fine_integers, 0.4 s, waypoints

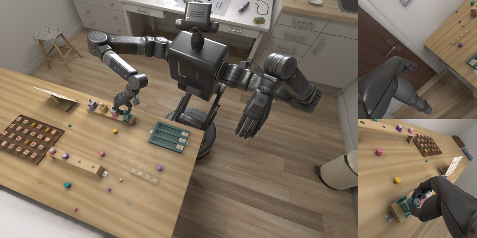R 436 -215 96, 0 1 -100, 65 -76 0, 19, tips 15 29 124, 25 62 126, 6 63 125, -10 43 56, -22 42 51. L 349 352 336, 0 0 -100, -100 0 0, 96, tips 15 12 123, 21 -106 124, 4 -106 125, -13 -107 122, -28 -104 102. Base. Camera 793 308 901, -48 -25 -84, -50 87 2
43633,-21481,9574,-29434,-10789,-109,1865,1538,2861,12430,2458,6194,12592,631,6259,12481,-974,4335,5555,-2209,4195,5063,34900,35171,33554,-22213,22207,-21,9600,1505,1203,12307,2109,-10566,12423,400,-10620,12530,-1253,-10691,12154,-2813,-10437,10222,0,0,0

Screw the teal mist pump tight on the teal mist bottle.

43625,-21499,9571,-31353,2537,-43,374,1877,4771,11825,2242,5081,12243,566,5516,12175,-982,4369,5536,-2177,4196,5061,34879,35249,33522,-22218,22216,-26,9600,1505,1203,12307,2109,-10566,12423,400,-10619,12530,-1253,-10691,12154,-2813,-10436,10222,-3,-10,-1
